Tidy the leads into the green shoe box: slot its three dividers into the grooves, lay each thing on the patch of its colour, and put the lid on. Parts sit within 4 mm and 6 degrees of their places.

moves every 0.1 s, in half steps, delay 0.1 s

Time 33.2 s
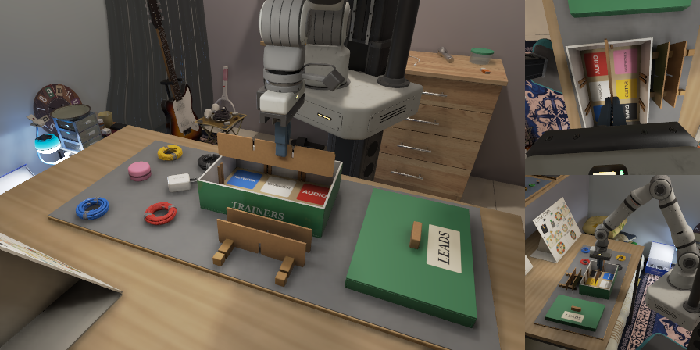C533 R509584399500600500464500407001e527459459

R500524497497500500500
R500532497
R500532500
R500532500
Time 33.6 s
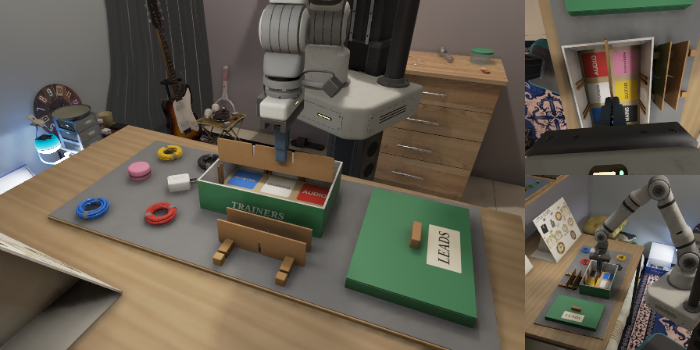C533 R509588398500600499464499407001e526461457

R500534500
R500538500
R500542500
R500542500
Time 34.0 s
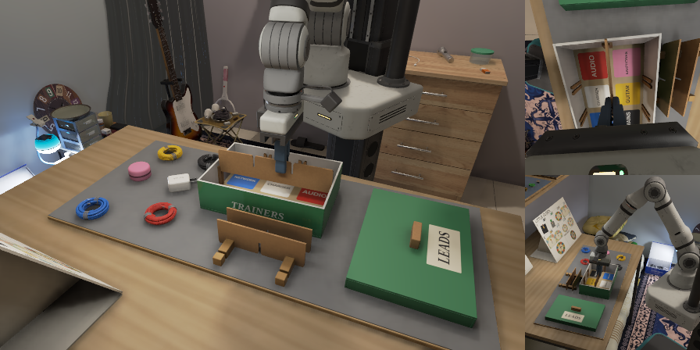C533 R509595398500600499464499407001e524465451

R501538501
R501530501
R500524500
R500514500
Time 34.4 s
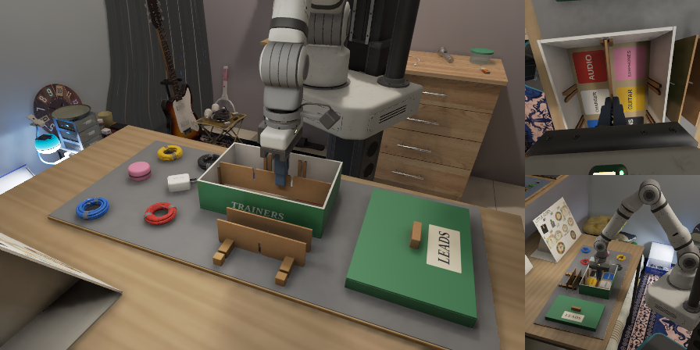C533 R509601398500600499464499407001e523467448

hold
hold
hold
hold
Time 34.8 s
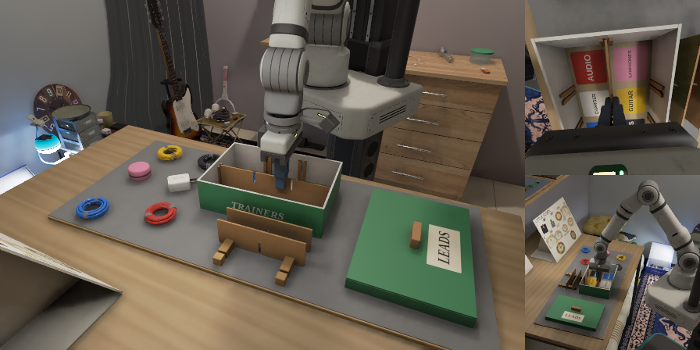C533 R509603398500600499464499407001e523468447

R500502500500500500514
hold
hold
hold
hold
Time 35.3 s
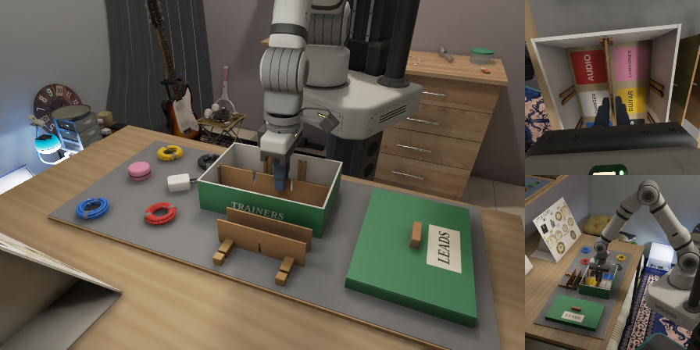C533 R509603398500600499464499407015e523468447

hold
hold
hold
R500478500
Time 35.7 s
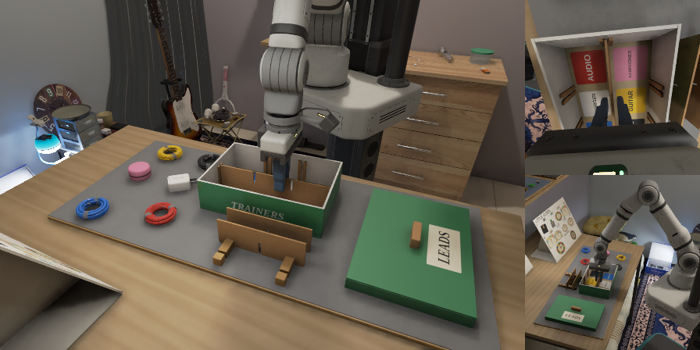C533 R509603398500600499464499407015e523468447

R499450499
R493422487
R488416470
R473448434
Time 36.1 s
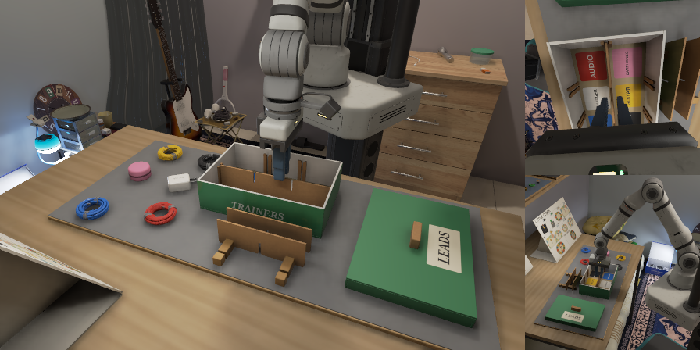C533 R509594397500600499464499407015e525464452

R461490405501502499500
R455520393
R459524403500504500500
R471518430
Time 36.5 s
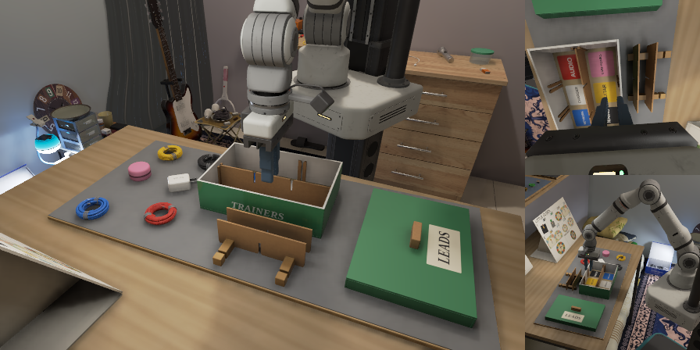C533 R502588381501600500464500407015e522469447

R481512452
R491508476500500500500
R496504493
hold
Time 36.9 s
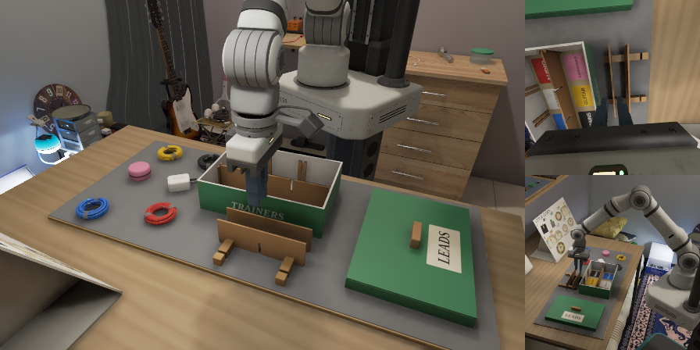C533 R498591370501600500462500407015e519476439

hold
hold
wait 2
R500522500
R500542500499500501500
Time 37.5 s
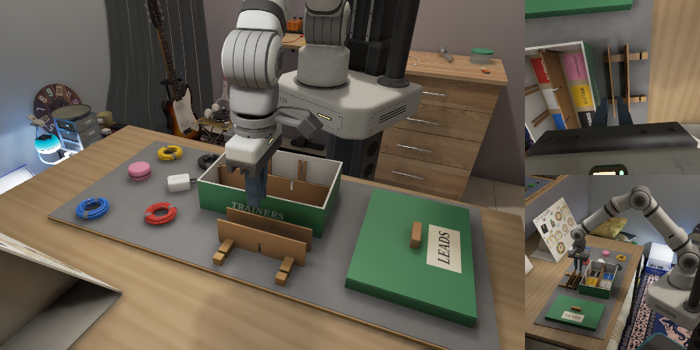C533 R498591370501600500462500407015e519476439

R501552501
R500546500
R501540501
R500536500
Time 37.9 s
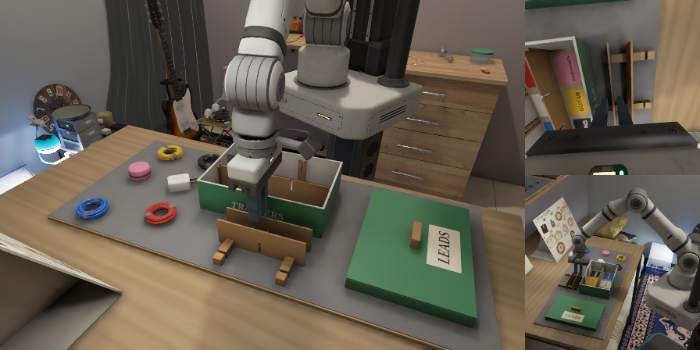C533 R498600370500600499462499407015e518480436

R500524500
hold
hold
R500500500500500500484
hold
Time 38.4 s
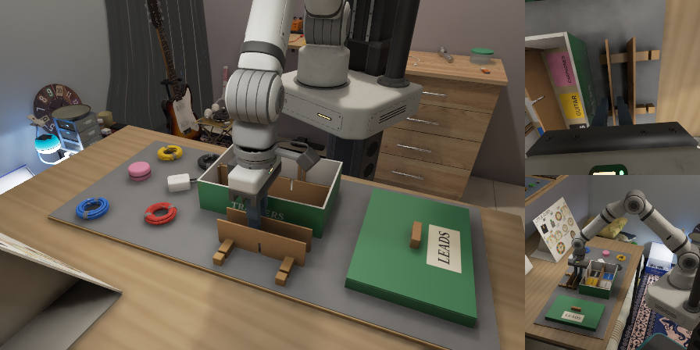C533 R498604370500600499462499407015e518482434

hold
hold
hold
hold
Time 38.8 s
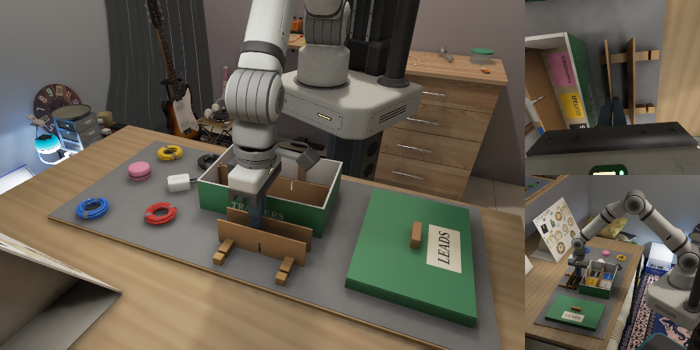C533 R498604370500600499462499407002e518482434

hold
hold
R500474500
R501442501
R503404503500504500500
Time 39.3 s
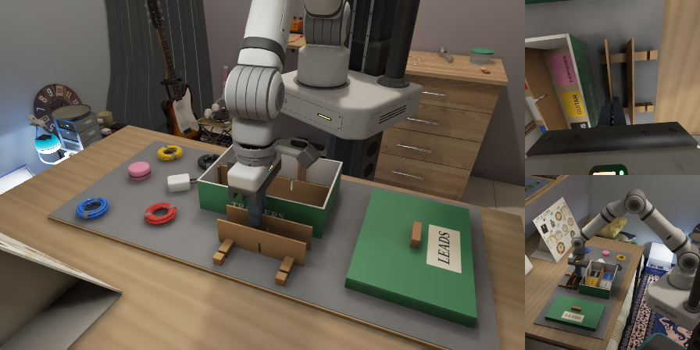C533 R498600370500600499462499407002e518481435

R507392510500514500500
R516414529500542500500
R527454549500568500500
R534490559503584500500
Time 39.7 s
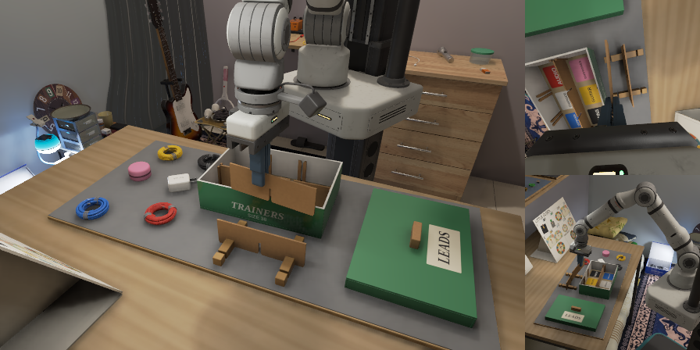C533 R500582374500600499446499416001e521471444

R536504560501586499500
R536510560501586499500
R536510560500586500500
R536510560500588500500
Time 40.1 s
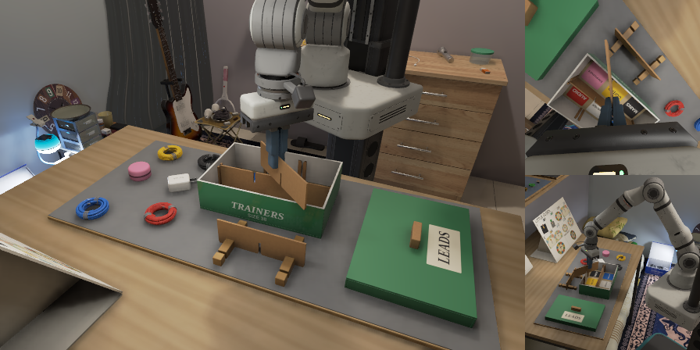C533 R507582386500600499408500461001e525464452

R534510559500586500500
R532510553501578499500
R528508546501568499500
R521506533501550499500
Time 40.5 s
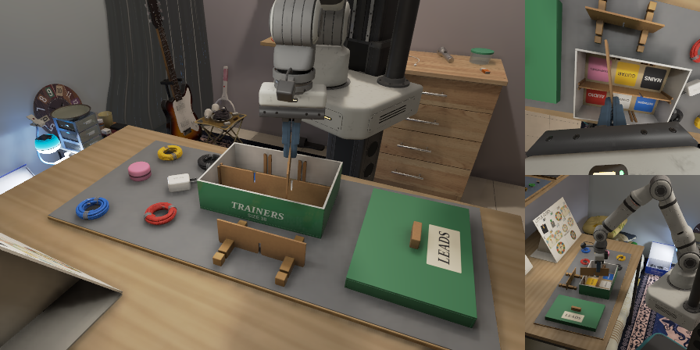C533 R513584397500600499401500517001e529459458

R512504521500530500500
R506504509500514500500
hold
hold
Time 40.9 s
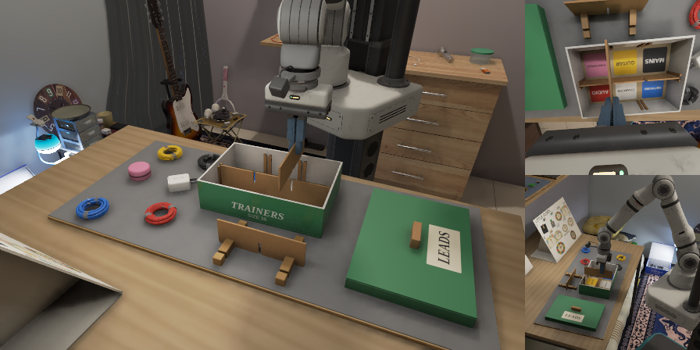C533 R516584401500600500407500536001e530458461

hold
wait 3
R500512500
R499524501
R499532501
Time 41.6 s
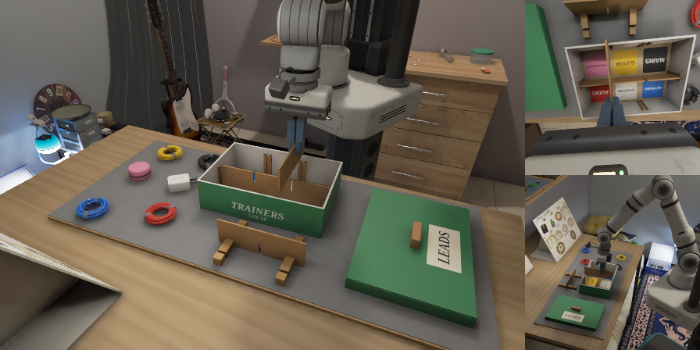C533 R516585401500600500407500536001e530458460

R500532500
R500532500
R500534500497500500500
R500538500
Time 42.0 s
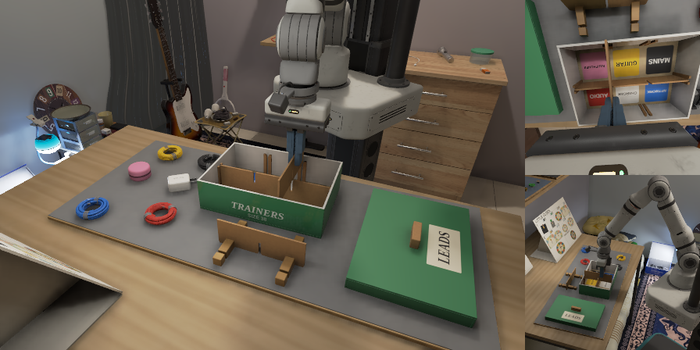C533 R516592401500600500407500536002e529461456

R500540500
R500542500
R500538500
R500532500
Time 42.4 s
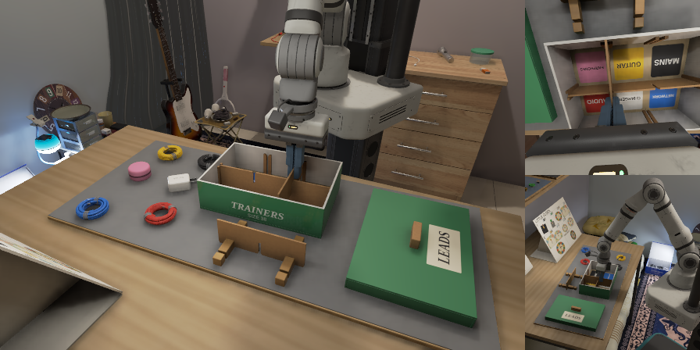C533 R516600401500600499407500536001e527465450

R501522501
R501514501
hold
hold
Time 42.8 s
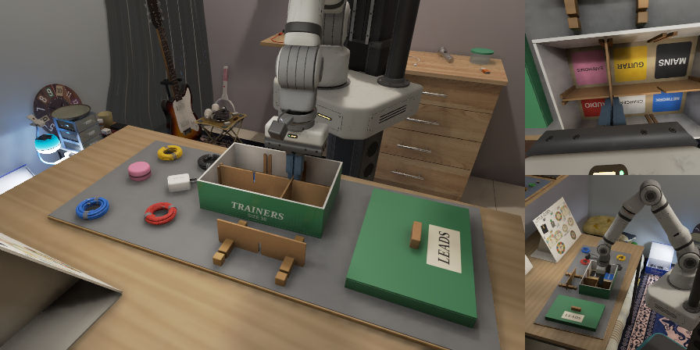C533 R516603401500600499407500536001e527466448

R500504500500500500514
hold
hold
hold
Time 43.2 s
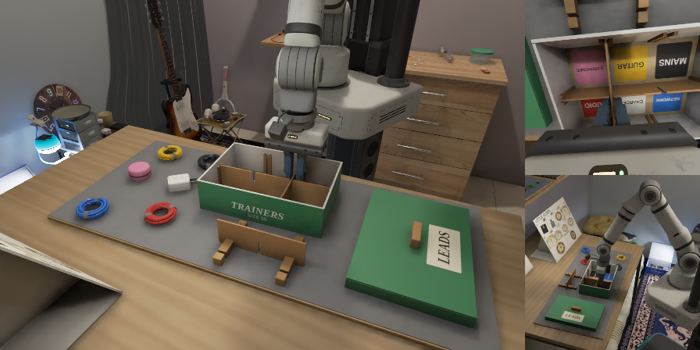C533 R516603401500600499407500536015e527467448

hold
hold
hold
hold
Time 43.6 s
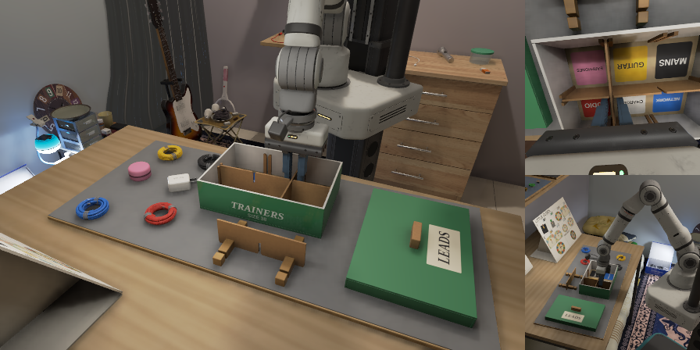C533 R516603401500600499407500536015e527467448

R500476500
R499446499500498500500
R493418487500486500500
R486416474500470500500
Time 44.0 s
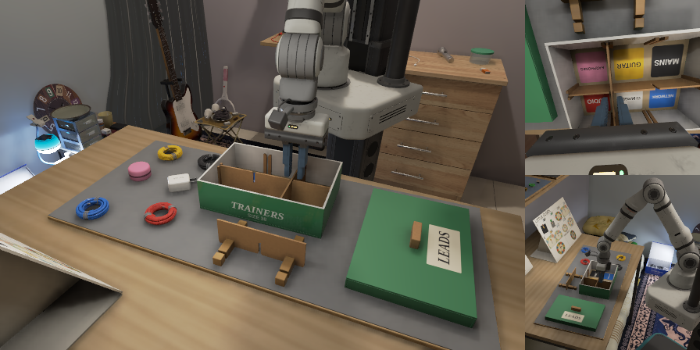C533 R515596401500600499406500535015e528464452

R473444451500448500500
R464480437500430500500
R460508427500418500500
R460514427500416500500
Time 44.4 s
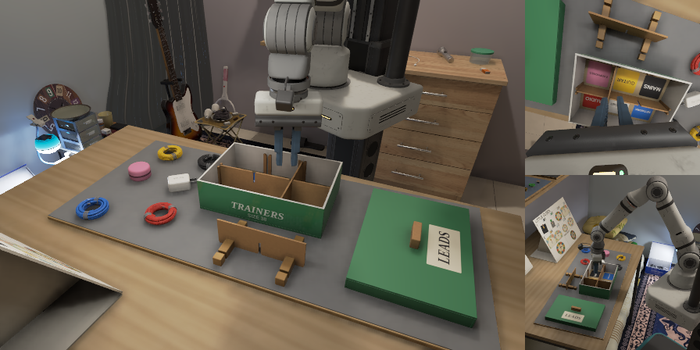C533 R510586391500600499400500496015e527462455

R460514430499416501500
R459512429499418501500
R460512427499418501500
R462512429499418501500
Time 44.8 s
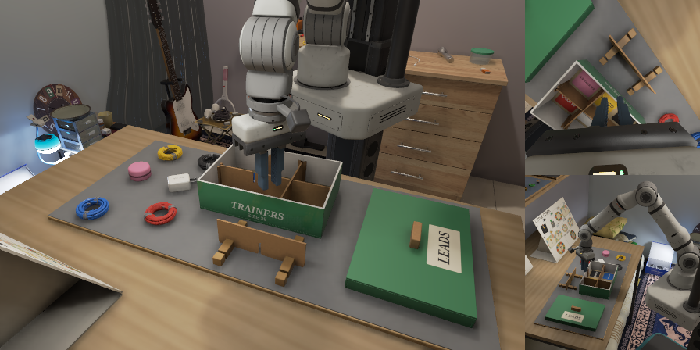C533 R502588376500600499418500442015e523470445

R466512436499426501500
R471510447500438500500
R481508463500456500500
R488506479499474501500
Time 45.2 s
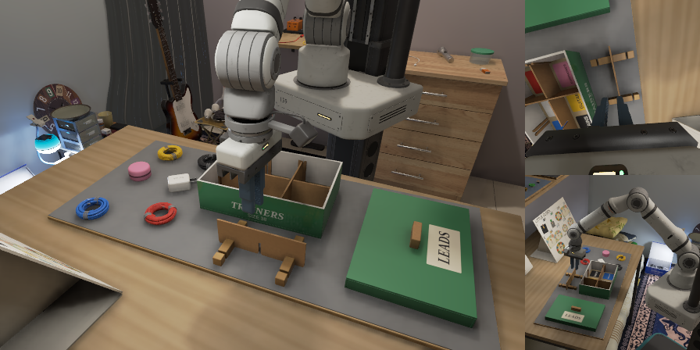C533 R496590364501600500455500411015e519479437

R495504489499488501500
hold
R500502500
hold
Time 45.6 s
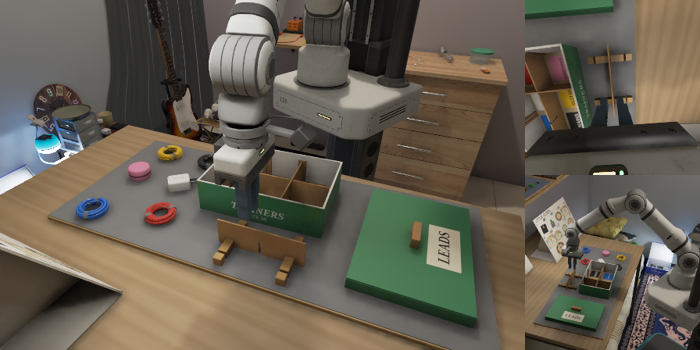C533 R494590362500600499462499407015e518481435

hold
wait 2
R500524500
R500544503
R500554503
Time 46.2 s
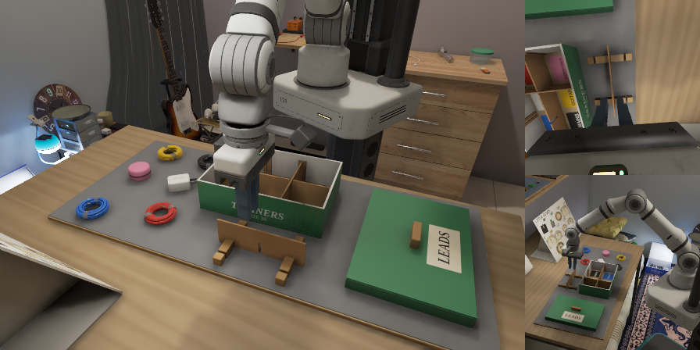C533 R494591362500600499462499408015e518481435

R500546500
R500542500
R500538500
R500524500
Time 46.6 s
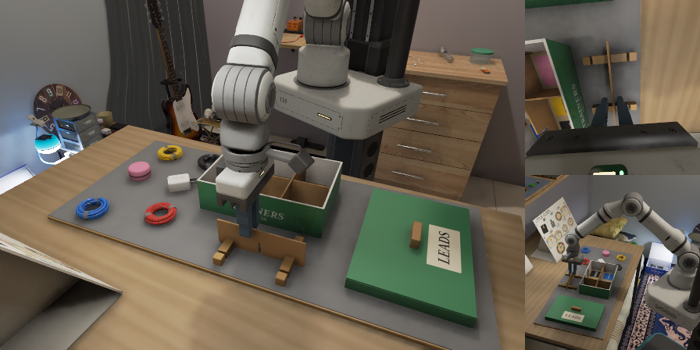C533 R494601362500600499462499408015e516486431

hold
hold
R501502501500498500484
hold
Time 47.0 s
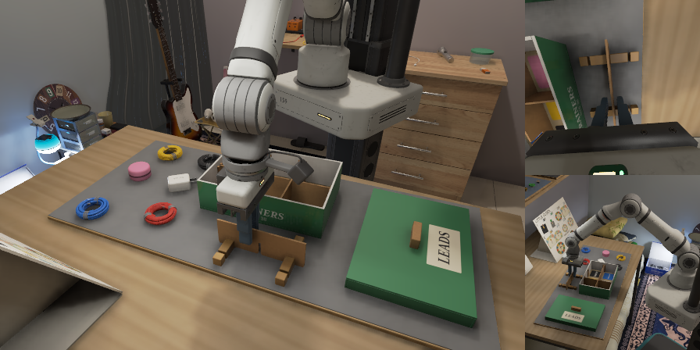C533 R494604362500600499462499407015e516487430

hold
hold
hold
hold
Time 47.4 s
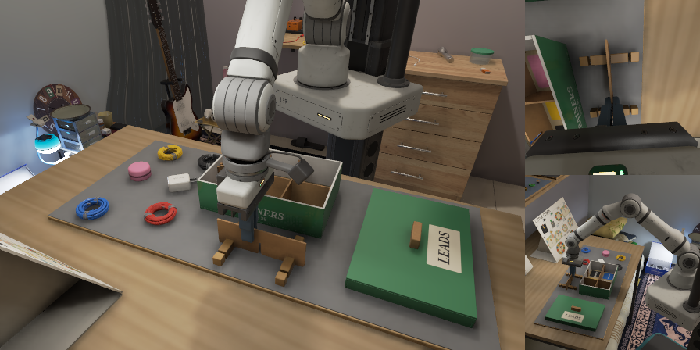C533 R494604362500600499463499407002e516487430

R500474500
R500442503
R500402506499504499500
R500388514500514500500
R502412540500540500500
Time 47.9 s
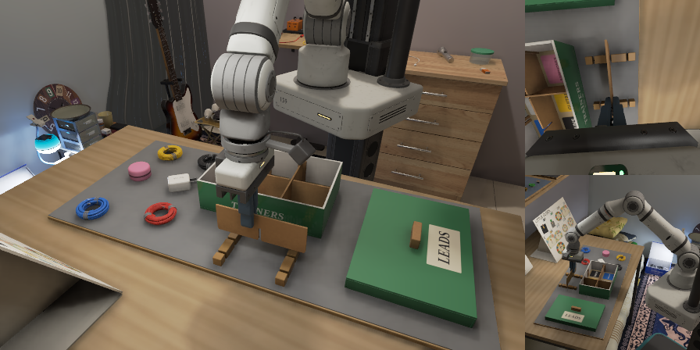C533 R494590363500600499461499408001e518478437

R504454571501568499500
R506492589501584499500
R504506591501588499500
R507512591501586499500
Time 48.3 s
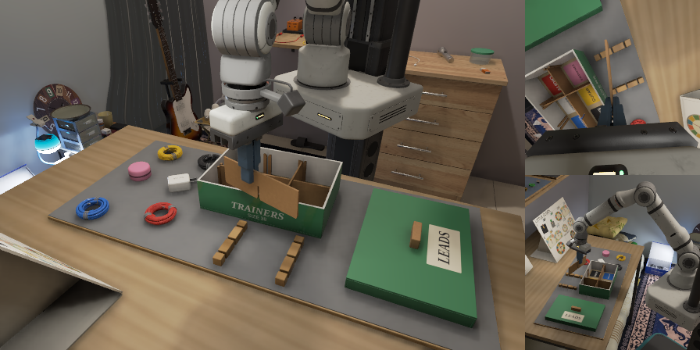C533 R495581374500600499429499430001e519470446

R507510591501586499500
R506510589501588499500
R504510588503586500500
R506510581503578500500
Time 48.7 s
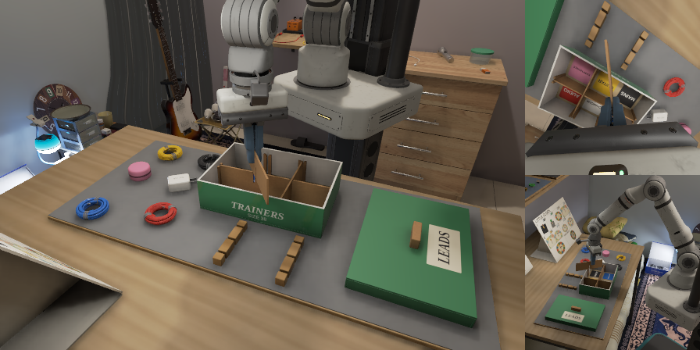C533 R496583392501600499401500483001e521463456

R506508569500568500500
R503508550500550500500
R501506530500530500500
R501504513501514499500
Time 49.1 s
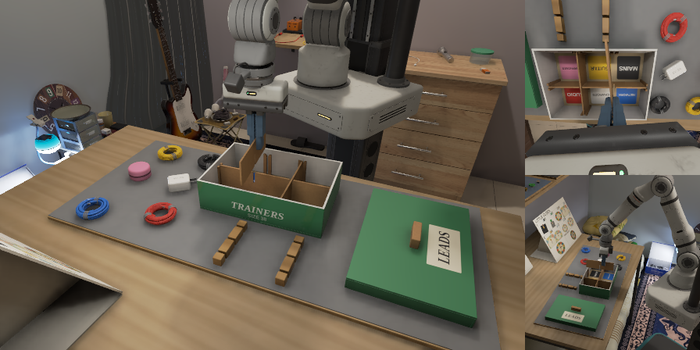C533 R497584406500600498405501530001e522458463

hold
hold
hold
hold
hold
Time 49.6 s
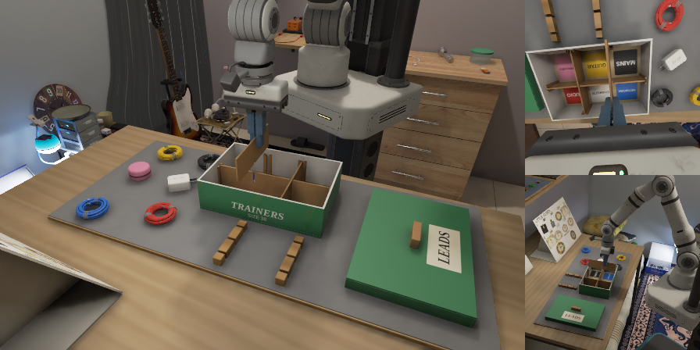C533 R497585408501600499407501536001e522458464

hold
R500512500500500503500
R500524500
R500530500
R500530500
R500532500500498500500
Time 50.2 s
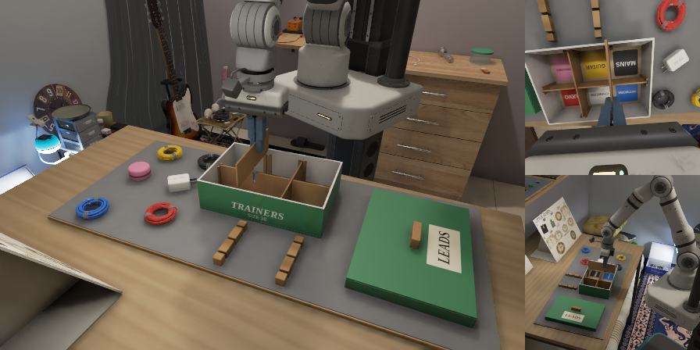C533 R497589408500600499407500536001e520460461

R500534500
R500540500
R501542501
R501542501
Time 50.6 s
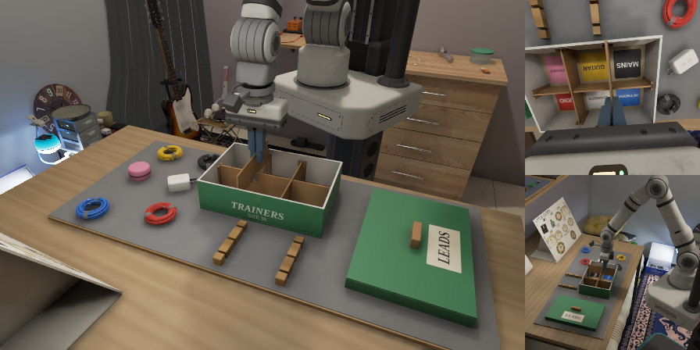C533 R497596408500600499406500535001e518463456

R500536500
R500530500
R500522500
R500514500
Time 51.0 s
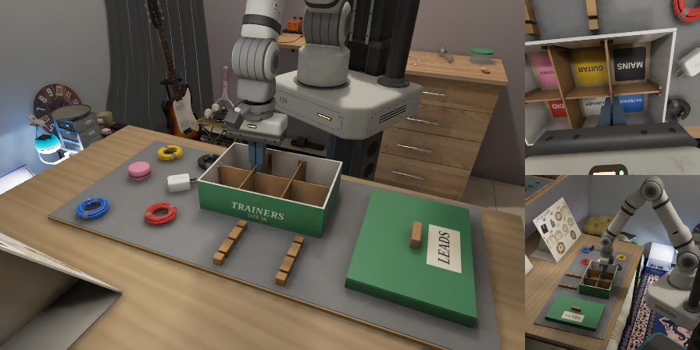C533 R497602408500600499406500535001e516466452

hold
hold
R500504500500500500514
hold
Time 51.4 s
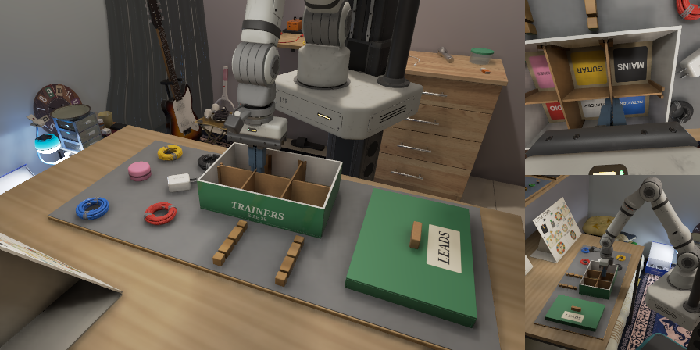C533 R497603408500600499406500535001e516466452

hold
hold
hold
hold
